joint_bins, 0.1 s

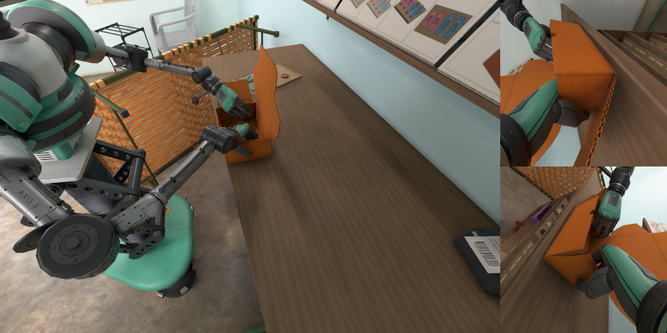R joints 57 48 -63 102 71 -40 -53, 559 -83 843, 53 3 -85, 5 100 7, 11, tips 15 32 122, 20 56 123, 4 61 124, -12 59 122, -27 61 109. L joints 41 49 -48 103 61 -32 -67, 584 133 833, 74 2 -67, -4 100 -2, 0, tips 12 -37 124, 21 -49 118, 6 -51 115, -12 -81 122, -27 -82 110. Torso joints 232. Base. Camera 476 -617 1369, 10 66 -75, 98 -20 -4

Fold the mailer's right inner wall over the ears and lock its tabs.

127 128 128 127 128 130 127 0 128 129 128 128 127 128 128 126 128 128 127 128 128 127 128 128 128 128 128 128 128 128 0 128 128 128 128 128 128 128 128 128 128 128 128 128 128 128 128 128 128 128
